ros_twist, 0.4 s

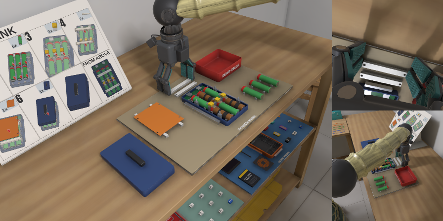R 824 247 20, 0 -1 -100, 34 -94 1, 90. Camera 103 533 556, 73 -24 -64, -39 -92 -9

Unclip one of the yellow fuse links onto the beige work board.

twist: {linear: {x: 0.001, y: 0.001, z: 0.006}, angular: {x: 0.00, y: 0.00, z: 0.00}}
gripper: {position: 0.098}
